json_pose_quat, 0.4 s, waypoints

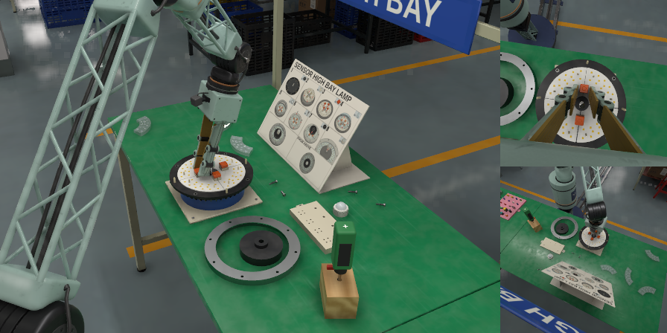R 603 -509 109, -1 30 -95, 100 1 -1, 30. Camera -592 -102 913, 76 -36 -54, -43 -90 -1
{"arm": {"position": [0.603, -0.509, 0.109], "rotation": [0.111, -0.695, -0.702, -0.105], "gripper": 0.030}}

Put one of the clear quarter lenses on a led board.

{"arm": {"position": [0.608, -0.512, 0.162], "rotation": [0.106, -0.696, -0.703, -0.102]}}
